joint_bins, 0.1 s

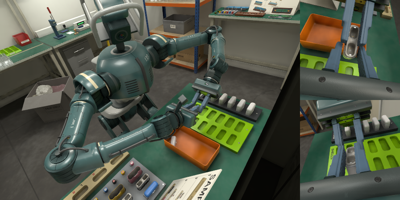R joints 89 48 -94 118 139 -25 123, 394 24 150, 0 95 -32, 100 1 1, 17. L joints 96 56 -98 119 -48 37 -50, 395 42 130, 0 -85 -52, -100 0 -1, 29. Torso joints 267. Base. Camera 667 -430 643, -59 50 -63, 73 67 -15

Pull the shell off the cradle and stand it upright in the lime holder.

128 128 128 128 128 128 128 0 128 128 128 128 127 128 129 68 128 128 128 128
